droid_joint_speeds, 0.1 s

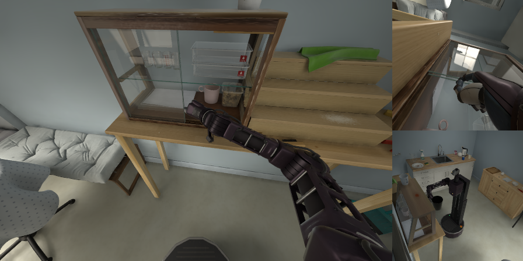R joints 61 32 -66 106 12 -43 -7, 619 -3 1100, 90 -9 -42, 20 95 24, 0, tips 27 65 79, 23 86 104, 5 34 54, -8 31 49, -18 32 45. Torso joints 726. Base. Head 0 45. Camera 132 -6 1450, 71 0 -71, 0 -100 0

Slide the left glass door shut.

[-0.27, 0.37, 0.12, 0.82, -0.15, -0.37, 0.14, 1.00, 0.000, 0.000, 0.000, 0.009, 0.016, -0.007, 0.000, 0.000, 0.000, 0.000, 0.000, 0.000, 0.000, 0.000, 0.000, 0.000, 0.000, 0.000, 0.00, 0.00, 0.00]
